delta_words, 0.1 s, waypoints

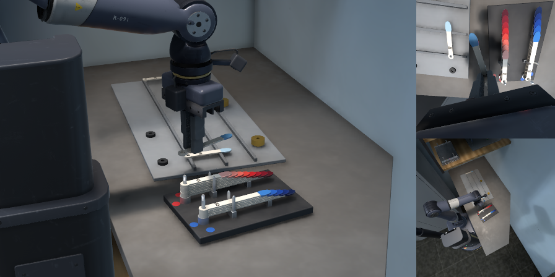R -32 527 1076, 0 100 1, 64 1 -77, 11. Base. Camera 1402, 0 43 90, 100 1 0

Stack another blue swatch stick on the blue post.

R right 23 down 1 near 68 cw 10 close 11
